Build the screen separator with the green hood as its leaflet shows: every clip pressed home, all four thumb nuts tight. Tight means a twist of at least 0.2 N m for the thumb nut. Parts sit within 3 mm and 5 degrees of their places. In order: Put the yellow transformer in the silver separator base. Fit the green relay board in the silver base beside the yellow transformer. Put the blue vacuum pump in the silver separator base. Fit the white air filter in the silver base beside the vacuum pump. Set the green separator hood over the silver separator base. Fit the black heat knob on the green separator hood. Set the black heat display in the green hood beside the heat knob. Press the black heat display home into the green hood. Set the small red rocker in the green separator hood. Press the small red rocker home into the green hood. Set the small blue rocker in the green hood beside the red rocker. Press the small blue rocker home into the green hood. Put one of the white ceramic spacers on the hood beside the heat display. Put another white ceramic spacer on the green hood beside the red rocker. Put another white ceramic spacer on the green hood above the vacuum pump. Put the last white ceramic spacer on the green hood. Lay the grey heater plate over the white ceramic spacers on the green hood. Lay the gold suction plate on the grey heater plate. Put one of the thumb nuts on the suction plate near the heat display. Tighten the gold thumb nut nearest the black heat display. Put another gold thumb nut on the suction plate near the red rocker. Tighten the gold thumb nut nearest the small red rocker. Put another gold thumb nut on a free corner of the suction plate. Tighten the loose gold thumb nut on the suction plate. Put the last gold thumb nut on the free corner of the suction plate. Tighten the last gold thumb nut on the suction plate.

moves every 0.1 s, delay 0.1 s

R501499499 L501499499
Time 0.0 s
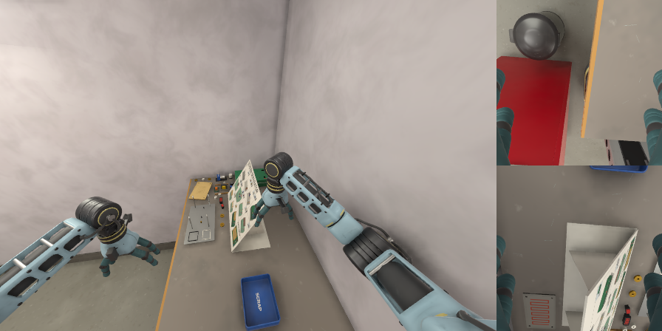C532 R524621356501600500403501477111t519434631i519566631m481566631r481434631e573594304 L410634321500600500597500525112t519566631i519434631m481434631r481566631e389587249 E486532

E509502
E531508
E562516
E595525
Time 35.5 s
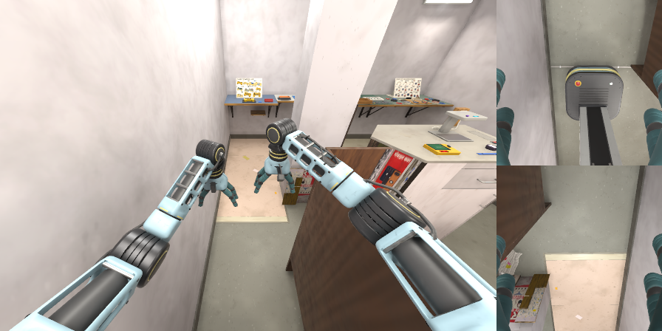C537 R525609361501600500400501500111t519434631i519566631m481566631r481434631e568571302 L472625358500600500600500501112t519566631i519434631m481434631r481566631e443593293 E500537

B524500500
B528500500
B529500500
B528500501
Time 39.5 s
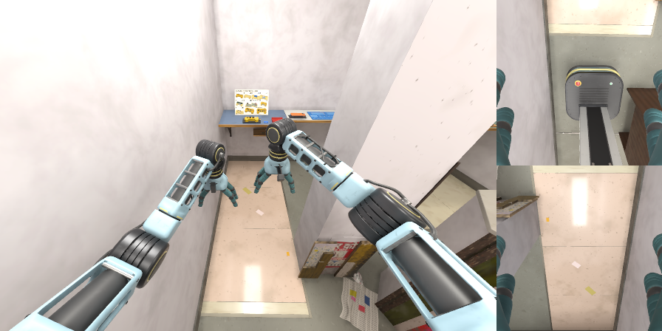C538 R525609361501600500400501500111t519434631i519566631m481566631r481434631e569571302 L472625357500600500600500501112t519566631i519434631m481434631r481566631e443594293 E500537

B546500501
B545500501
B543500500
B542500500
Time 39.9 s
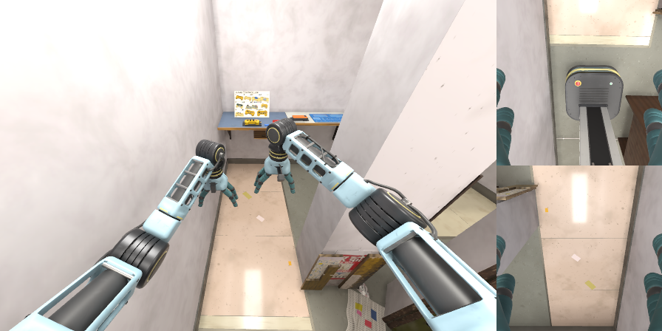C538 R525609360501600500400501500111t519434631i519566631m481566631r481434631e569571302 L472624357500600500600500501112t519566631i519434631m481434631r481566631e443594293 E500537

B540500500
B538500500
B536500500
B534500501
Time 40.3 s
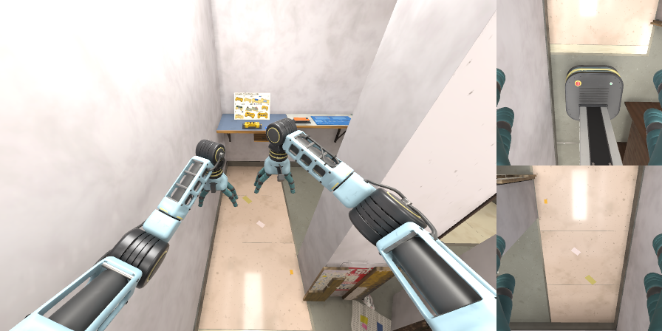C538 R525609360501600500400501500111t519434631i519566631m481566631r481434631e569571301 L472625357500600500600500501112t519566631i519434631m481434631r481566631e443594292 E500537

B532500501
B530500500
B528500500
B526500500
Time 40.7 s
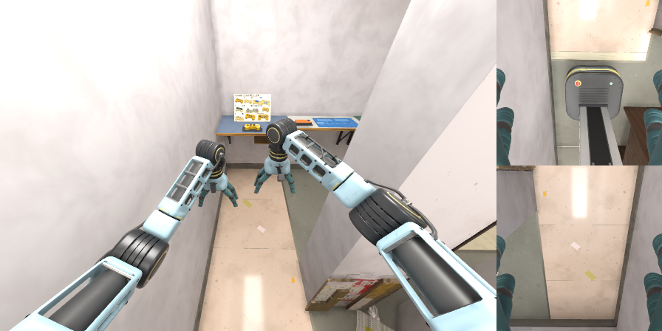C538 R525609360501600500400501500111t519434631i519566631m481566631r481434631e569571301 L472625357500600500600500501112t519566631i519434631m481434631r481566631e443594292 E500537

B524500500
B522500500
B519500500
B516500500
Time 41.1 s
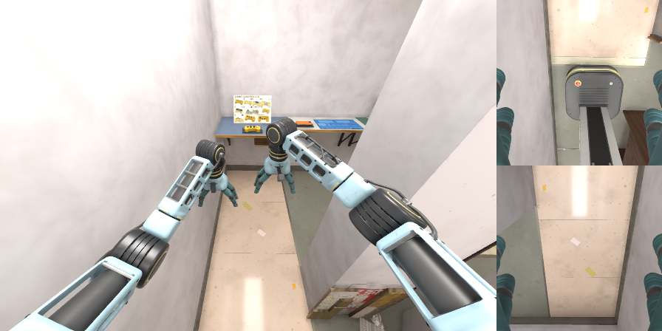C538 R525609360501600500400501500111t519434631i519566631m481566631r481434631e569571300 L472625357500600500600500501112t519566631i519434631m481434631r481566631e443594291 E500537

B515500501
B514500501
B512500500
B509500499
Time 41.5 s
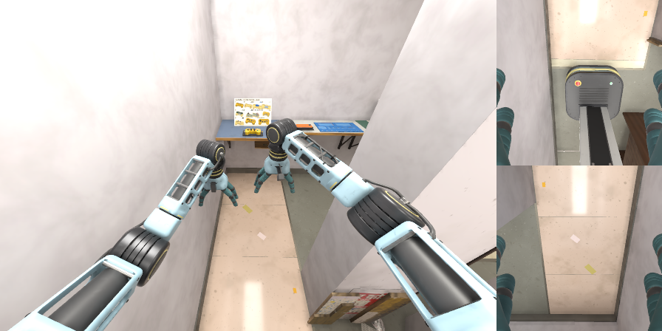C537 R525609364501600500400501500111t519434631i519566631m481566631r481434631e567571307 L472624361500600501600500501112t519566631i519434631m481434631r481566631e444593299 E500537

B505500499
hold
hold
hold
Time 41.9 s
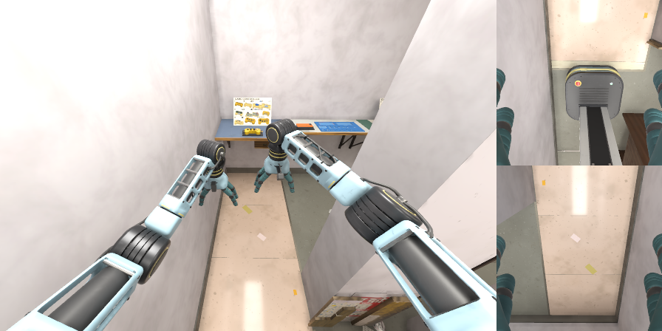C537 R525610363501600500400501500111t519434631i519566631m481566631r481434631e567571303 L472625360500600500600500501112t519566631i519434631m481434631r481566631e443593295 E500537

hold
hold
hold
hold
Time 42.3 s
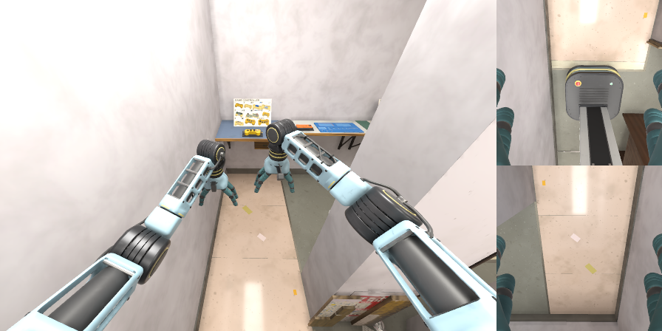C537 R525609364501600500400501500111t519434631i519566631m481566631r481434631e566571305 L472625361500600501600500501112t519566631i519434631m481434631r481566631e444593297 E500537

hold
hold
hold
hold
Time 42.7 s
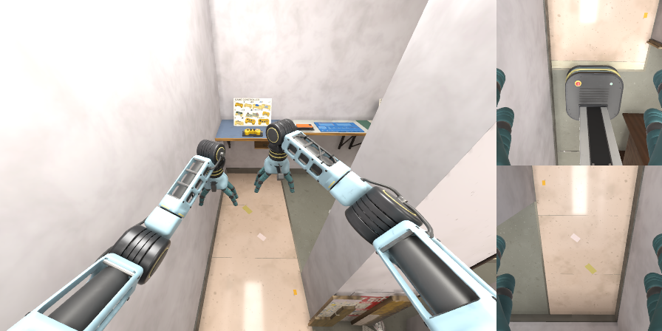C537 R525609364501600500400501500111t519434631i519566631m481566631r481434631e567571305 L472625361500600500600500501112t519566631i519434631m481434631r481566631e443593296 E500537

hold
L500502503 E498500
E483494
E455485
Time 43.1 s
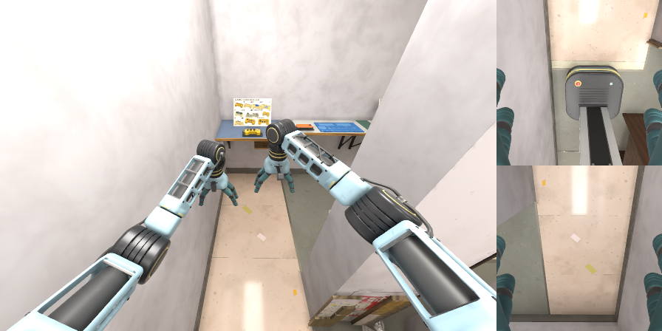C537 R525609364501600500400501500111t519434631i519566631m481566631r481434631e566571305 L472625361500600500600500501112t519566631i519434631m481434631r481566631e443593296 E500537

E426475
E411470
E417472
E443481
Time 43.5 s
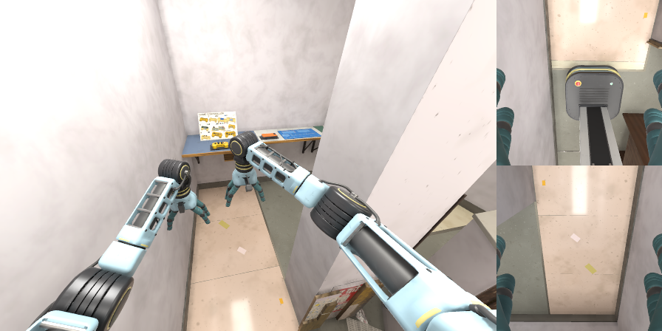C531 R484612364501600500404501470111t519434631i519566631m481566631r481434631e541573320 L434627345500600500595500531112t519566631i519434631m481434631r481566631e426595276 E483531

hold
hold
hold
hold
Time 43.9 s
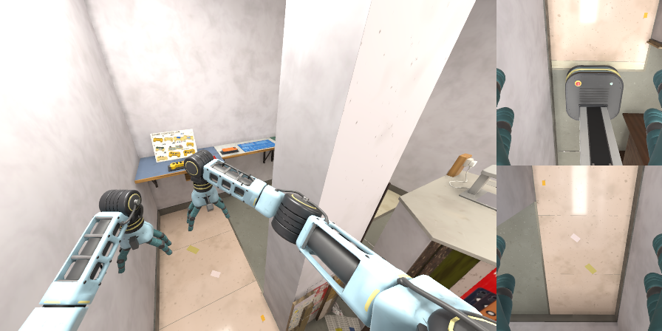C528 R464613360501600500410501457111t519434631i519566631m481566631r481434631e527574325 L418628334500600500590500544112t519566631i519434631m481434631r481566631e420596264 E474529

hold
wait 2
B501500500
B504500500
B508500500
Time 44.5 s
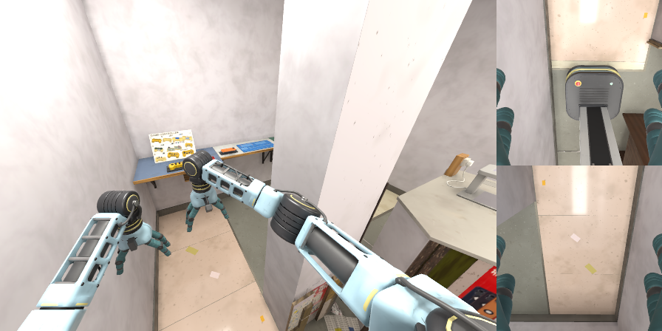C528 R464612360501600500410501457111t519434631i519566631m481566631r481434631e527574325 L418628334500600501590500545112t519566631i519434631m481434631r481566631e420596264 E474529

B511500500
B515499500
B518499500
B521500500
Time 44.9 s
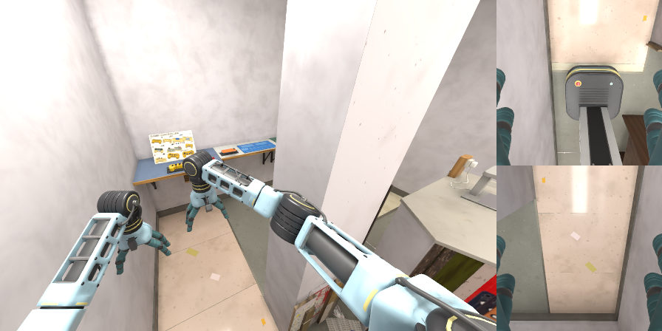C528 R464613360501600500410501457111t519434631i519566631m481566631r481434631e527574324 L418628334500600501590500545112t519566631i519434631m481434631r481566631e420596263 E474529

B523500500
B526499500
B530499500
R504496493 B533499500
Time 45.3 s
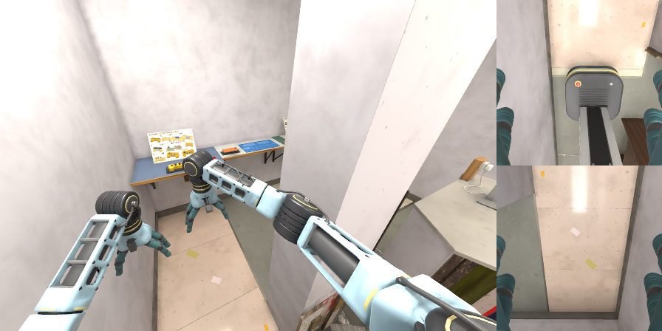C529 R465613357501600500410501457111t519434631i519566631m481566631r481434631e532574321 L420628331500600500590500544112t519566631i519434631m481434631r481566631e422597258 E474529

B535499500
B538499500
B541499500
B543499500
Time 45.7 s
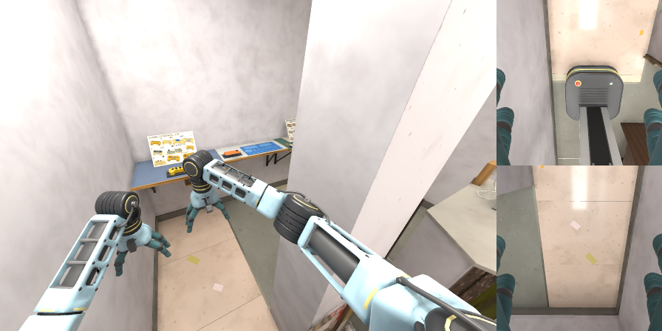C529 R465612357501600500410501457111t519434631i519566631m481566631r481434631e531575320 L419628331500600500590500545112t519566631i519434631m481434631r481566631e422597257 E474529

B545499500
B547499500
B549499501
B550498501
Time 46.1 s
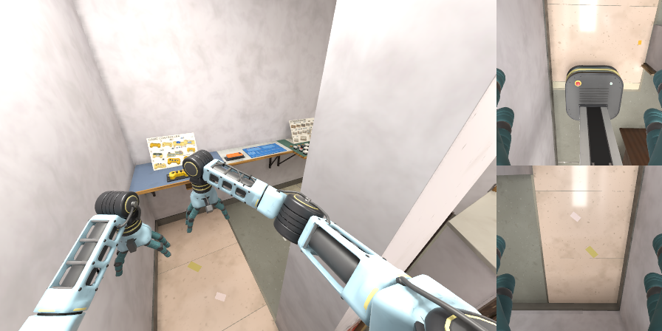C529 R465612357501600500410501457111t519434631i519566631m481566631r481434631e532575319 L419628331500600500590500545112t519566631i519434631m481434631r481566631e423597256 E474529

B552498500
B553499500
B557499500
B557498500
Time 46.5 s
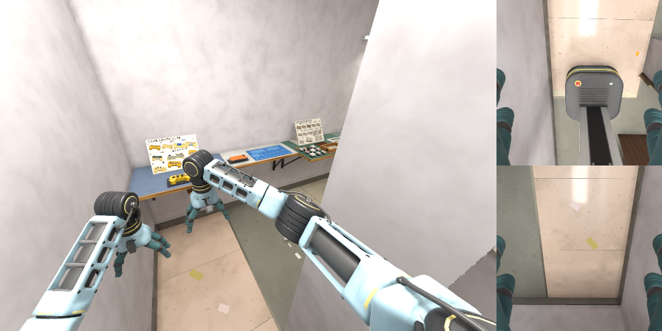C530 R467613354501600500410501457111t519434631i519566631m481566631r481434631e535575316 L421628328500600500590500545112t519566631i519434631m481434631r481566631e424598252 E474529

B555498500
B554499500
B555499500
B557499500
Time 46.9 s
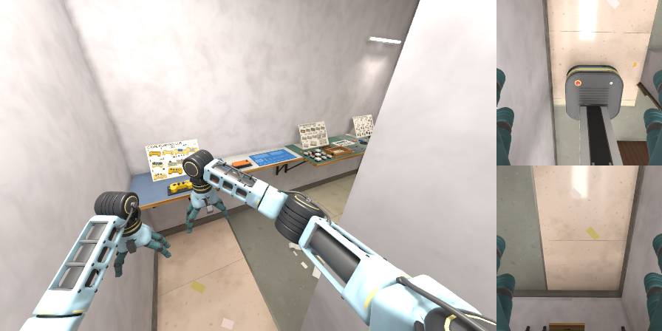C528 R465612357500600501410501457111t519434631i519566631m481566631r481434631e532575321 L419627331500600501590500545112t519566631i519434631m481434631r481566631e422598257 E474529

B557498500
B557498500
B556498500
B555499500
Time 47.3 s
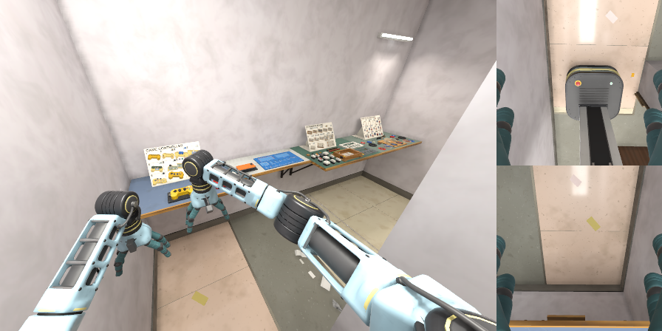C529 R465612356501600500410501457111t519434631i519566631m481566631r481434631e532575321 L420628330500600500590500545112t519566631i519434631m481434631r481566631e422597257 E474529

B554499500
B553499500
B552499501
B550499501
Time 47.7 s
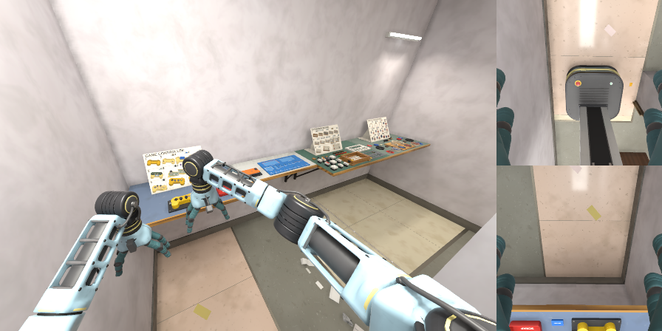C529 R465612357501600500410501457111t519434631i519566631m481566631r481434631e533575319 L419628331500600500590500545112t519566631i519434631m481434631r481566631e423597256 E474529

B549498500
B547498500
B545499500
B543499500
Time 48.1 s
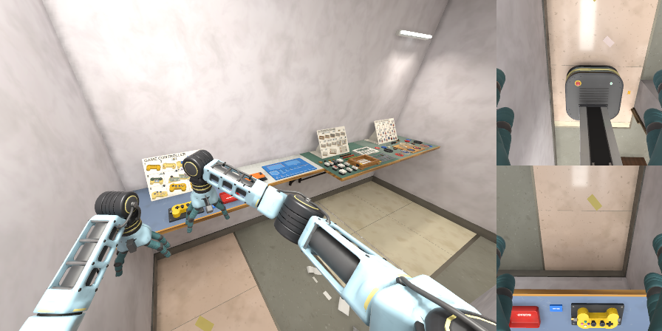C529 R465612356501600500410501457111t519434631i519566631m481566631r481434631e533575319 L420628330500600500590500545112t519566631i519434631m481434631r481566631e423597255 E474529

B541499500
B538499500
B536499500
B533499500
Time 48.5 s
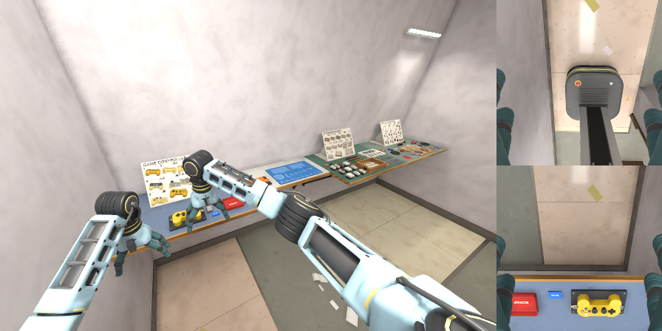C529 R465612356501600500410501457111t519434631i519566631m481566631r481434631e532575321 L420628330500600500590500545112t519566631i519434631m481434631r481566631e422597258 E474529

B530499500
B527499500
B524499500
B521500500
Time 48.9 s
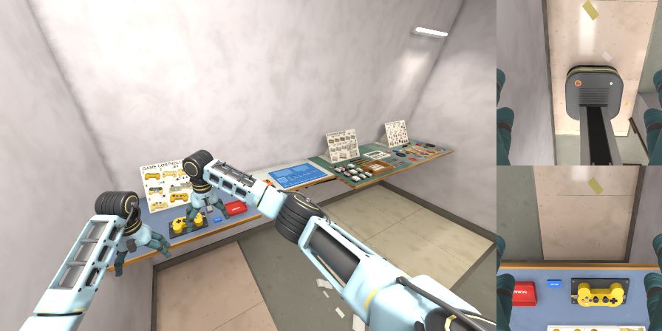C529 R465612356501600500410501457111t519434631i519566631m481566631r481434631e532575321 L420628330500600500590500545112t519566631i519434631m481434631r481566631e422597257 E474529

B518500500
B515500500
B512500500
B508500500
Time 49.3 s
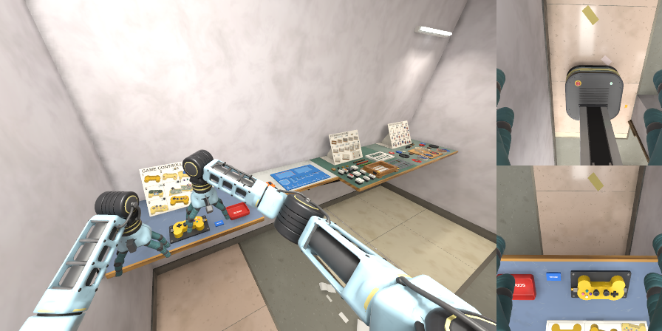C529 R465612356501600500410501457111t519434631i519566631m481566631r481434631e532575321 L420628330500600500590500545112t519566631i519434631m481434631r481566631e422597257 E474529

B504499500
B502500499
B502501496
B505502490
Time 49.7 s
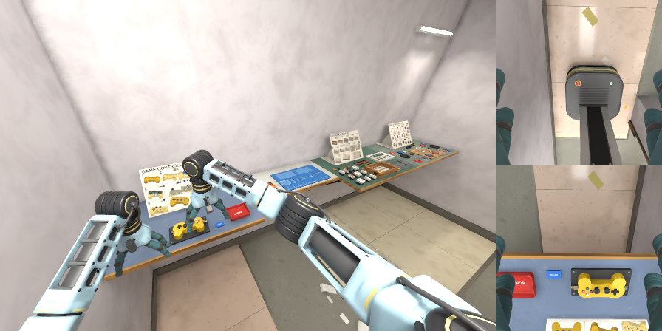C529 R465612356501600500410501457111t519434631i519566631m481566631r481434631e531575321 L419628330500600500590500545112t519566631i519434631m481434631r481566631e421597258 E474529

B508503483
B511504476
B514505469
B517506463
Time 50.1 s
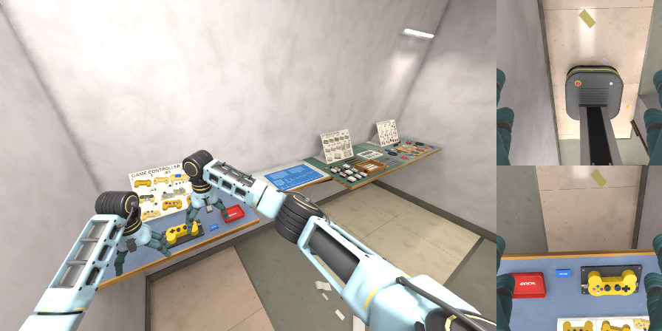C529 R465612357501600500410501457111t519434631i519566631m481566631r481434631e530575321 L419628331500600500590500545112t519566631i519434631m481434631r481566631e422597257 E474529

B519507457
B522508451
B524509446
B527510441
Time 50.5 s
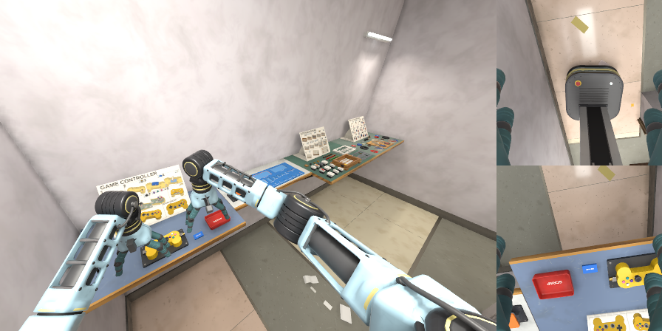C529 R465612357501600500410501457111t519434631i519566631m481566631r481434631e531575322 L419628331500600500590500545112t519566631i519434631m481434631r481566631e421597259 E474529

B529510436
B531511432
B533511428
B535511424
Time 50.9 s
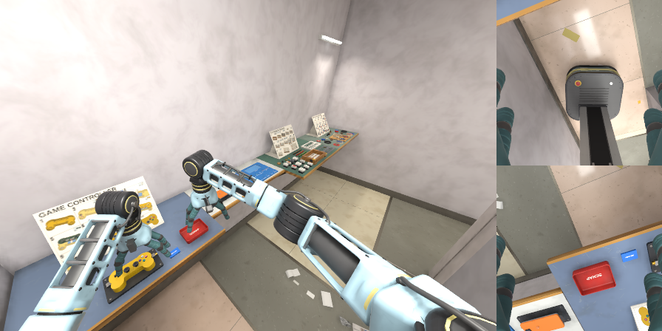C529 R465612357501600500410501457111t519434631i519566631m481566631r481434631e532575321 L420628331500600500590500545112t519566631i519434631m481434631r481566631e422597258 E474529

B536512422
B537512420
B538512417
B538512416
